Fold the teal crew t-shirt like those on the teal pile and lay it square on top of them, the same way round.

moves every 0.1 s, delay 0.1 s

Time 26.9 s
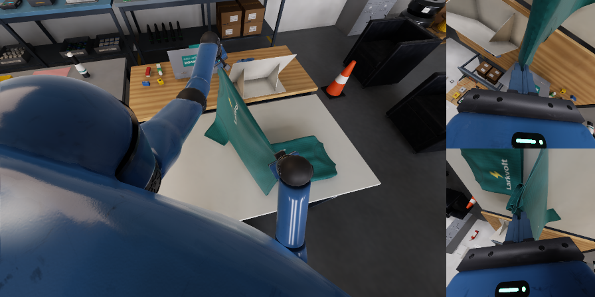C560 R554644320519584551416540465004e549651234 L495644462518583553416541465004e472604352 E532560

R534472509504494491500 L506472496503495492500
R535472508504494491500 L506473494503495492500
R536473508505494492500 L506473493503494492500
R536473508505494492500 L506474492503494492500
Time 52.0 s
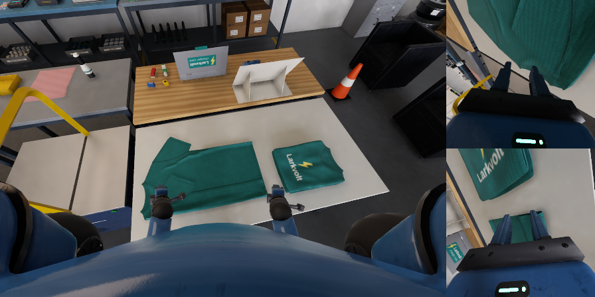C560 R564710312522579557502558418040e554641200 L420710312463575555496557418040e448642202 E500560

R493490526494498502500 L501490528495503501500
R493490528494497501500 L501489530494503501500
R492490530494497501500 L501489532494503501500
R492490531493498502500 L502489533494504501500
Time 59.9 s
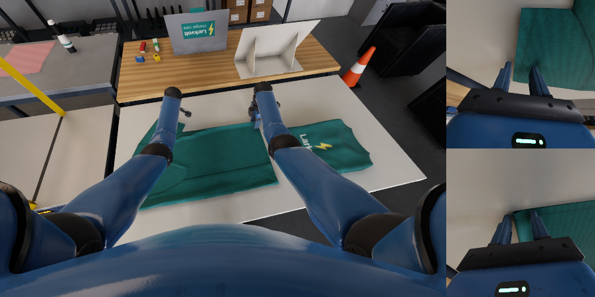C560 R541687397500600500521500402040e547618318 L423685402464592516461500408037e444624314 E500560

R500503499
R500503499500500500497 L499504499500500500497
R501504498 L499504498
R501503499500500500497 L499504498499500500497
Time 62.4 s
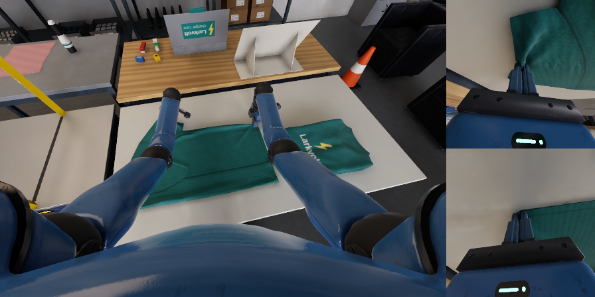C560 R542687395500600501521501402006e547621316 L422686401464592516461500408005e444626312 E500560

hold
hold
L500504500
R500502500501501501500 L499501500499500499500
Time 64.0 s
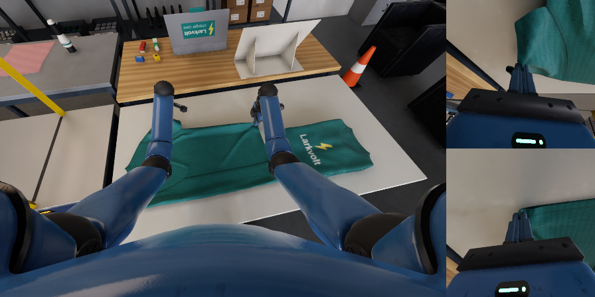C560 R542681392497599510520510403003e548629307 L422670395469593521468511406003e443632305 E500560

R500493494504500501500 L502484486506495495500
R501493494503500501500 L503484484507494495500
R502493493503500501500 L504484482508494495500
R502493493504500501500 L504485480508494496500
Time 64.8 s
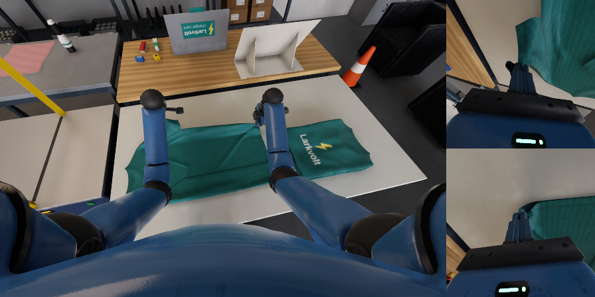C560 R543675386495597522520522405003e550637297 L425657378477589539489537408003e442643287 E500560

R502495490505500501500 L505490472509492496500
R502496489505500501500 L505492472509492497500
R502497489504500501500 L506493471510492497500
R502498489504500501500 L506495470510491498500
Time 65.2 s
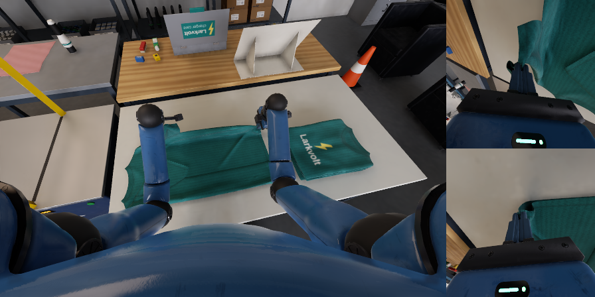C560 R544673382493596529519529406003e550642290 L428653365476584549502551414003e443649273 E500560

R502498489504500501500 L505496470509491499500
R502498488504500501500 L505498469507491499500
R502499489505500501500 L505500469507491499500
R502500489505500501500 L506502470506491499500
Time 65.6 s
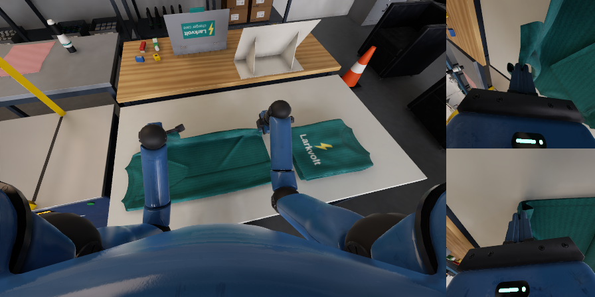C560 R545672377492593535519536408003e551646283 L430651352471578556515561423003e445653256 E500560

R502500489504500500500 L505503470505492499500
R502501489504500500500 L505504471503492500500
R501502490505500501500 L505506472502491500500
R501502491505500501500 L505508474501491499500
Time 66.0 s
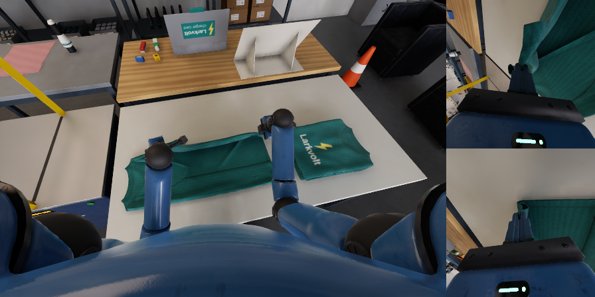C560 R546673372491591541519542411003e552649275 L433653339464574557525566430003e444653240 E500560

R502502491504500501500 L505509475500491499500
R502503491504500501500 L504510476500492500500
R501504491504500501500 L503511478500493500500
R501503492504500501500 L503512479500493500500
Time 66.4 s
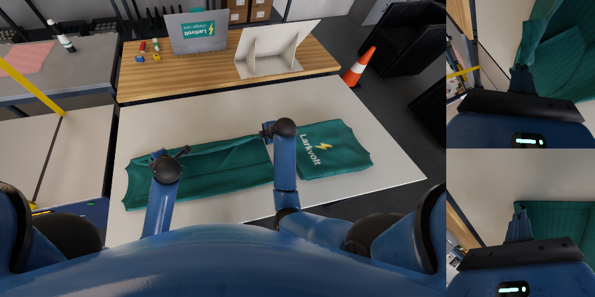C560 R546674368490588547518548414003e552651267 L434657328457574553534567434003e440652230 E500560

R501504493504500501500 L503512481500493500500
R501504494504500501500 L503513483499493500500
R501504495504500501500 L503513485499494500500
R501505495504500501500 L503513487500495500500
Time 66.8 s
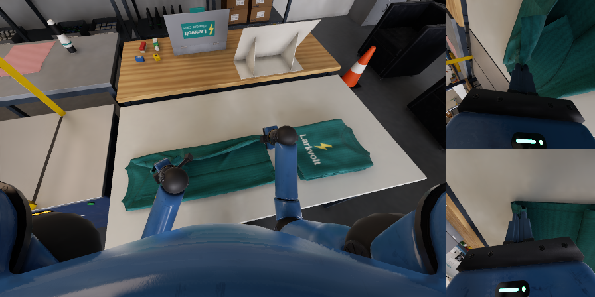C560 R547676365489585552517553417003e552652260 L436663319452574548541567438003e435650224 E500560

R501505496504501501500 L502514489500496500500
R501504496503501500500 L502513490500496500500
R500504497503500500500 L502513491500497499500
R500505498503500501500 L501513493500498499500
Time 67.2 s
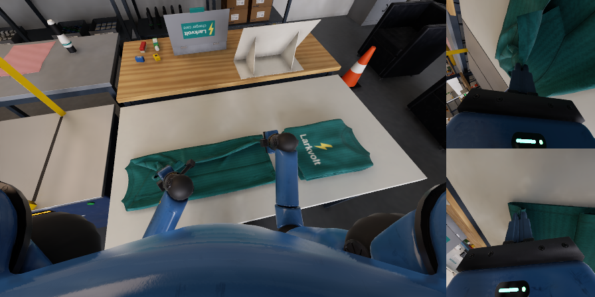C560 R547678363488582556516558420003e552653254 L437669315449574545545567441003e431649221 E500560

R501505498503500501500 L501512495500498500500
R500504498503500500500 L501511496
R500503499503500500500 L501511497500499500500
R500503499502500501500 L500510498500499500500
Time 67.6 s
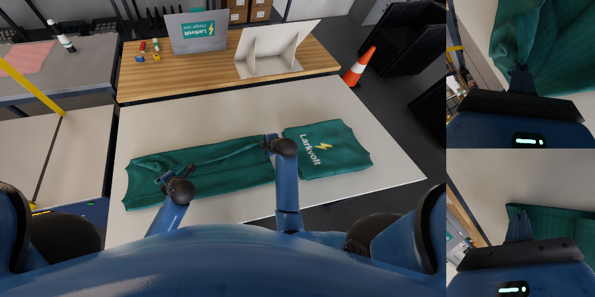C560 R547680362488579560516561423003e552653250 L437674312448574543546567442003e429648219 E500560

R500503499502500501500 L500509498500499500500
R500503499 L501508499
R500502500502500500500 L500507499
L500504500
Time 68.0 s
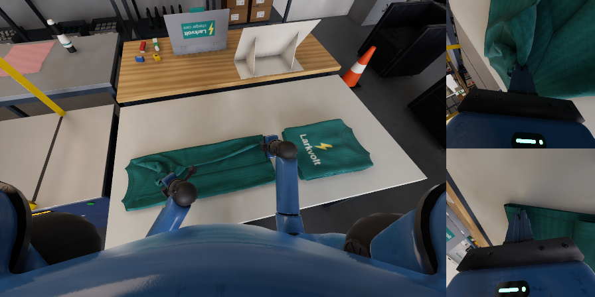C560 R547681362487577562515563424003e552653248 L438678312448574543547567442003e428648219 E500560

R500500500
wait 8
R500500500500500500524 L500499501500500500525
hold
L500500500
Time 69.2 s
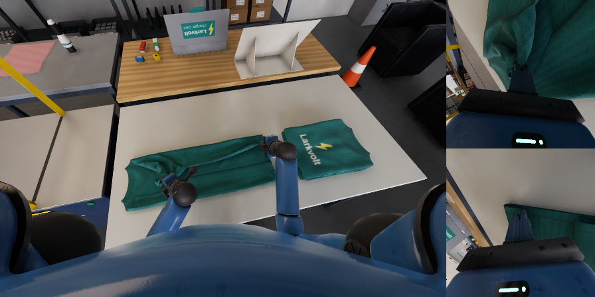C560 R547682362487577563515564425003e552653247 L437679312448574543547567442003e428648219 E500560

hold
hold
hold
hold
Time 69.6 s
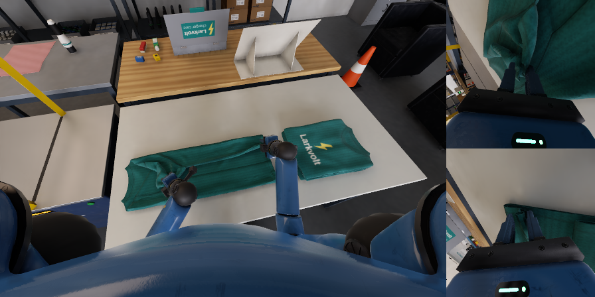C560 R547682362487577563515564425027e552653247 L437679312448574543547567442028e428648219 E500560

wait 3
L501499499
R500498498 L502498498
R501496495 L504497497
R501494493 L506495495
R502492491 L507492494
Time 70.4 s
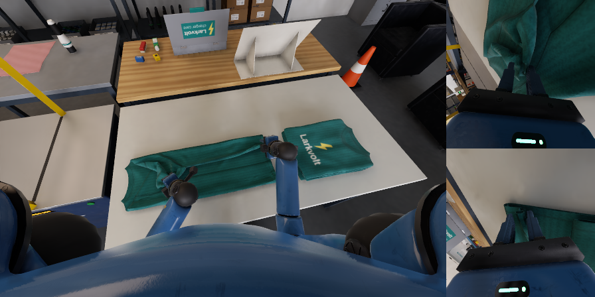C560 R548681361487577563515564425027e552653246 L438678311448574543547567442028e427648219 E500560

R502489490 L507489494
R502486490 L508486494
R503482490 L509483493
R503479490 L509480493
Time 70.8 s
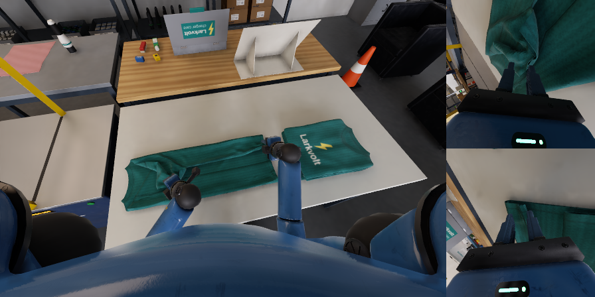C560 R548676357487577563515564425027e552653243 L442673309448574543547567442028e425648221 E500560

R502477491 L507477494
R501477493 L505478495
R501485497 L503486497
hold
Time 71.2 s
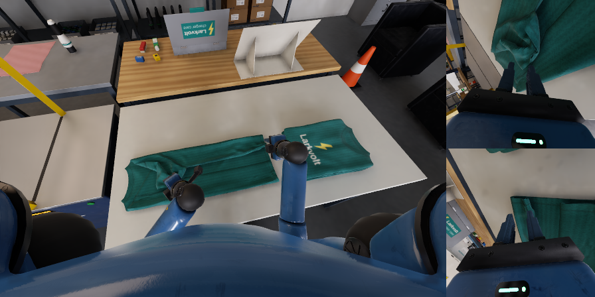C560 R549666353487577563515564425027e552653243 L445664306448574543547567442028e425649225 E500560

R500500500
L500500500
hold
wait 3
R500498500
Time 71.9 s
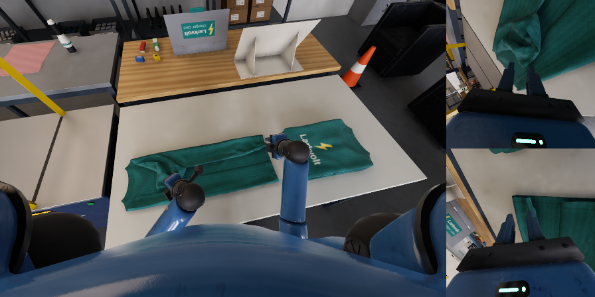C560 R549665353487577563515564425027e552653244 L445663306448574543547567442028e426649226 E500560

R500495500e500495500 L500501500e499495499
R500492500e500491500 Le498490497
R500489500e500488500 Le497487497
R500487499e500486500 Le497485496
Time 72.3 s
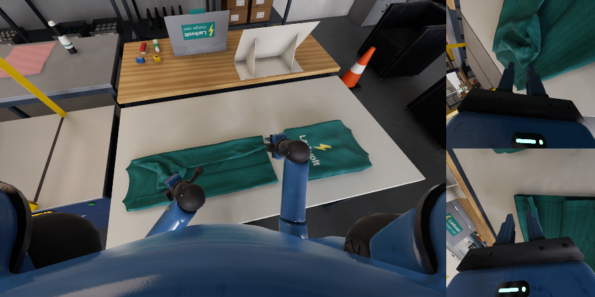C560 R549665353487577563515564425027e552654244 L445666305448574543547567442028e425650225 E500560

R500485500e500484500 Le497482496
R500483500e500482500 Le497480496
R500481500e500481500 Le497479496
R500480500e500480500 Le497479496
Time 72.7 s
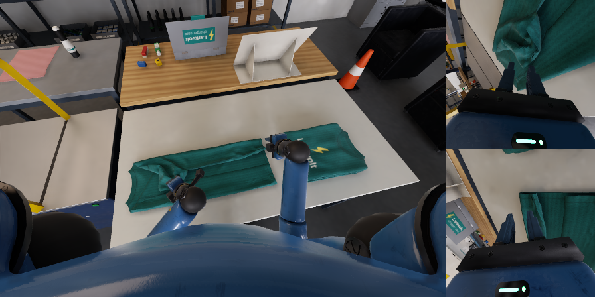C560 R549665353487577563515564425027e552654244 L445673306447574543547567442028e424649224 E500560

R500480500e500480500 Le498479497
R500479500e500480501 Le498479498
R500479500e500480501 Le499479498
R500480500e500480500 Le499479498
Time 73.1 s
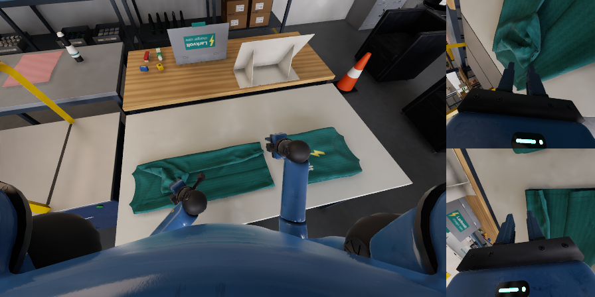C560 R549664353487577563515564425027e552654244 L445682306447574543547567442028e422649222 E500560

R500482500e500480499 Le499479499
R500483500e500480499 Le500480499
R500484500e500483499 L500499500e500483500
R500487499e500487500 Le500487500
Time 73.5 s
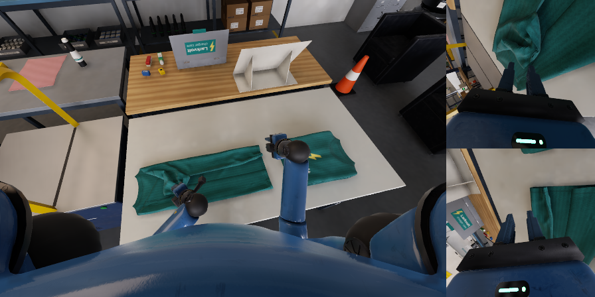C560 R549665353487577563515564425027e552654244 L445690306447574543547567442028e422648222 E500560

R500490499e500490500 Le500490500
R500491500e500492500 Le500492500
R500494500e500495501 L500499500
Re500498501
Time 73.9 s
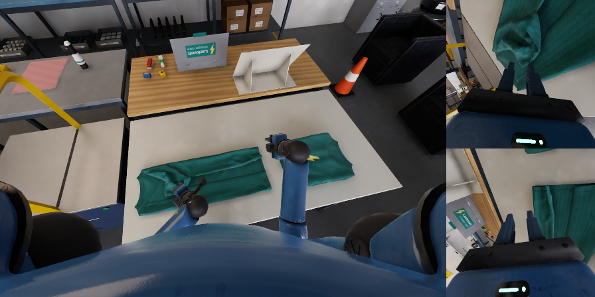C560 R549665353487577563515564425027e552654243 L445695306448574543547567442028e422648222 E500560

hold
hold
L498501500498499497532
L495503501497498493500
L493504502497497490500
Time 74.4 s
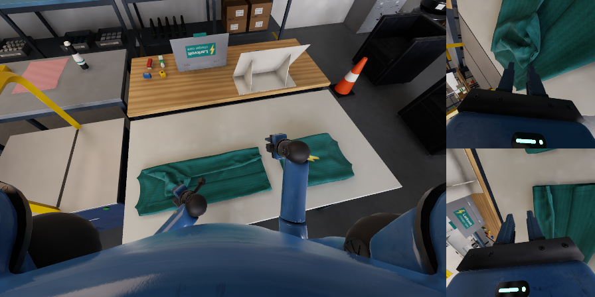C560 R549665353487577563515564425027e552653243 L445695306450576541550564441028e423647221 E500560

L493505502497497489500
L492505502496497488500
L491505502495497487500
L491506502495497486500
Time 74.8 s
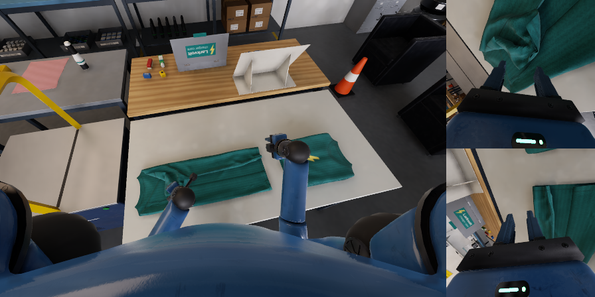C560 R549665353487577563515564425027e552653243 L441698307463586534563550441060e428646215 E500560

L491506503495496485500
L491506503495496485500
L491505503495497486500
L491505502495497486500
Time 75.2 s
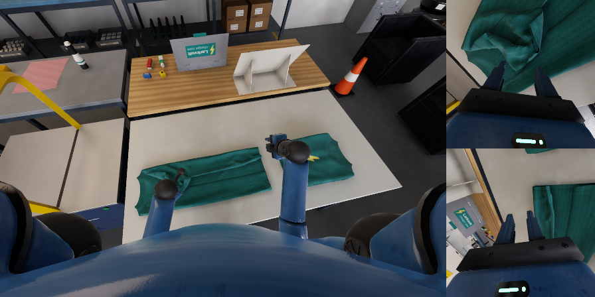C560 R549665353487577563515564425027e552653243 L437700308482595525575530441060e440647213 E500560

L491505502495496487500
L492504503496497488500
L493504502496497488500
L494503501496497490500
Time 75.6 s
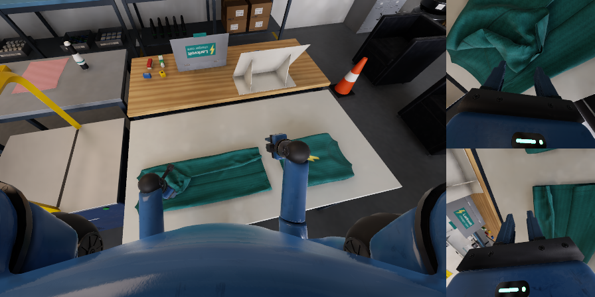C560 R549665353487577563515564425027e552653243 L433703309500598518582510444060e449649219 E500560

L495502502497498493500
L497501501498499496500
hold
hold
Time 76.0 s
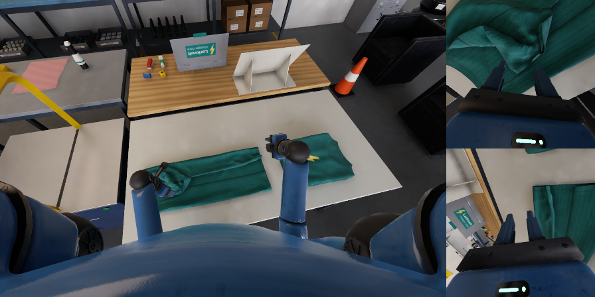C560 R549665353487577563515564425027e552653243 L432704310510599514584500446060e451651225 E500560

hold
hold
L500503500500500500516
L500507500
L500509500499500501500
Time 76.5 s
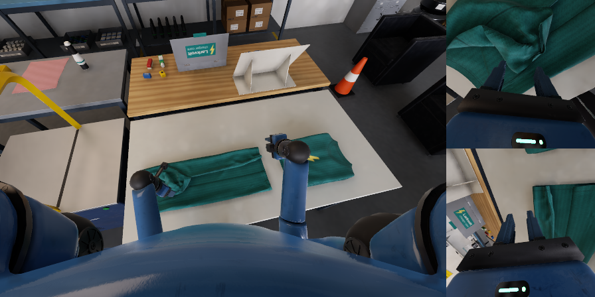C560 R549665353487577563515564425027e552653243 L432705310509599514584500446060e451651226 E500560

L500510499
L500511499499500501500
L499512500499500501500
L499512500499500501500
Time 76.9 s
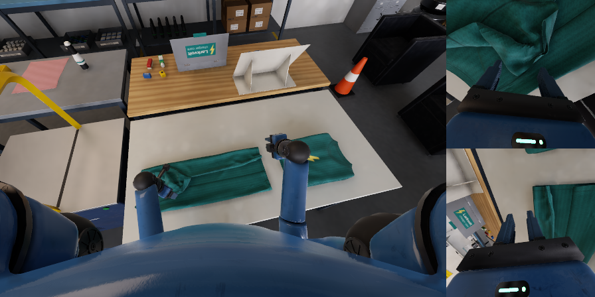C560 R549665353487577563515564425027e552653243 L432709309508599512584500446076e451651226 E500560

L500511500499500501500
L500509500
L500507500499500500500
L500504500
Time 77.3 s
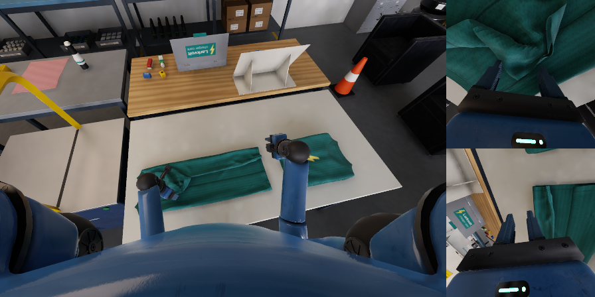C560 R549665353487577563515564425027e552653243 L431714309507599511584500446076e450651226 E500560

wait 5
L500499500500500500497
hold
L500500500
hold
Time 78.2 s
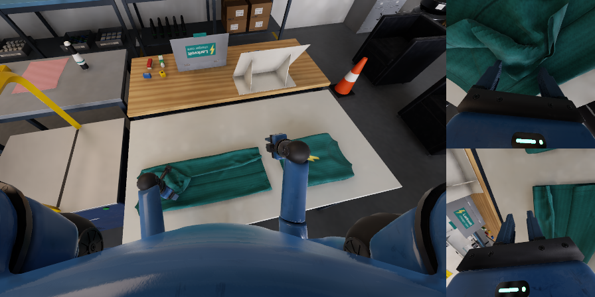C560 R549665353487577563515564425027e552653243 L431715309507599510584500446076e450651227 E500560

L500500500500500500497
hold
L500500500500500500497
hold
